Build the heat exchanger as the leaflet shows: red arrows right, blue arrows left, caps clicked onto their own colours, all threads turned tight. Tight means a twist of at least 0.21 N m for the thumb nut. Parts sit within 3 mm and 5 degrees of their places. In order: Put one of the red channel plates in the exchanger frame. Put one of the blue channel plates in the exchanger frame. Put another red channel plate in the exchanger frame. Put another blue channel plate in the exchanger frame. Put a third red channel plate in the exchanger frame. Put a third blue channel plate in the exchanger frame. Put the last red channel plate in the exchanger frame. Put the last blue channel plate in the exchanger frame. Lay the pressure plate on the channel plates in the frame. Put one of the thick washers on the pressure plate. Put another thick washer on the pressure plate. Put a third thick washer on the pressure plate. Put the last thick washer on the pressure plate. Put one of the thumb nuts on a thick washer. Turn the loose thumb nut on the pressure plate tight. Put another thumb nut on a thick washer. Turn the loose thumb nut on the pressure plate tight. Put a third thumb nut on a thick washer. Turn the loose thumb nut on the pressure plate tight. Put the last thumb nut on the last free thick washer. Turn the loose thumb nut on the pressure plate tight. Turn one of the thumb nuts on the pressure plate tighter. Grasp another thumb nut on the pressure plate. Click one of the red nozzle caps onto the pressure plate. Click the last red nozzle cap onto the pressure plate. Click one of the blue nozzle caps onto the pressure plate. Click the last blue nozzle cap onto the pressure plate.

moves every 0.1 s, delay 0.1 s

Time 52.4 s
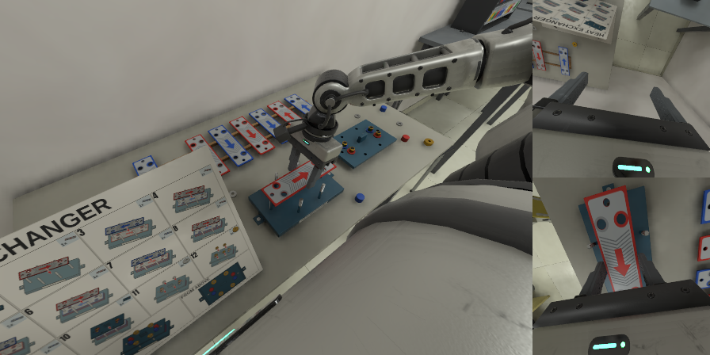C552 R521610332486598490441500581057e593530320 L371500250500600500419500441110e403476193 E464552

R500515500
R500516500
R500516500
R500516500
R500516500
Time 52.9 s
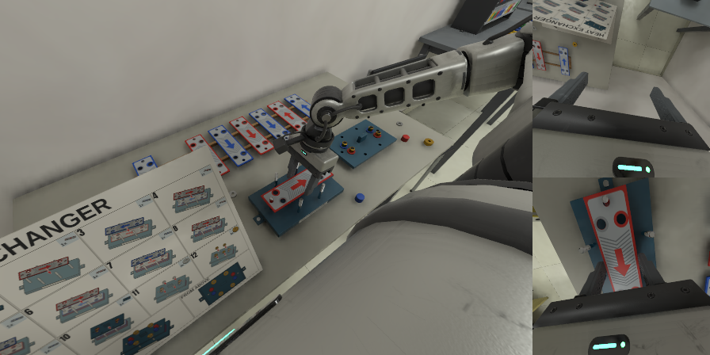C552 R521618332486598490441500581057e591532322 L371500250500600500419500441110e403476193 E464552

R500514500
R501512500
R500507500
R500503500
hold
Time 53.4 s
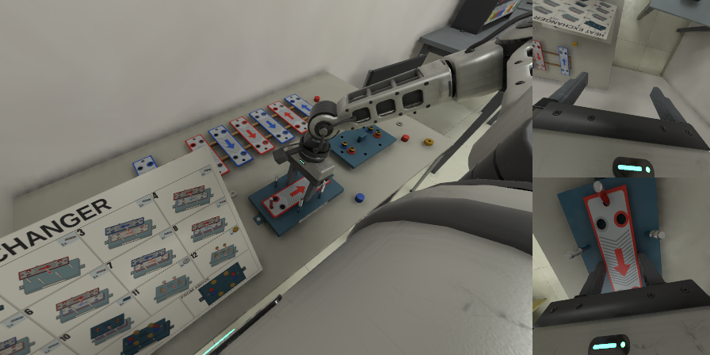C552 R521625332486599490441500581057e589533324 L371500250500600500419500441110e403476193 E464552

R500501500
hold
hold
R500500500500501500511
hold
hold
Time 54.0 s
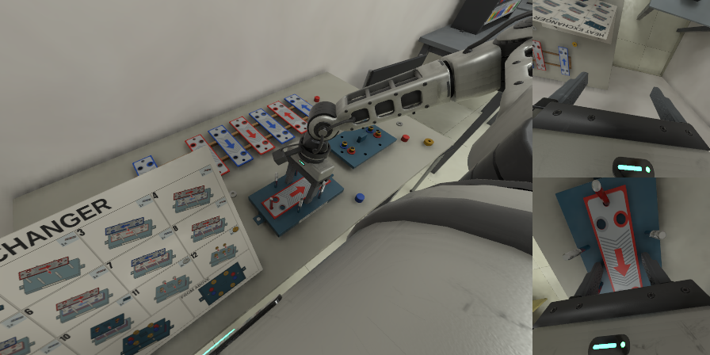C552 R521625332487599490442500581068e588534324 L371500250500600500419500441110e403476193 E464552

hold
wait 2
R500495500
R500489500
R500479500
R500471500
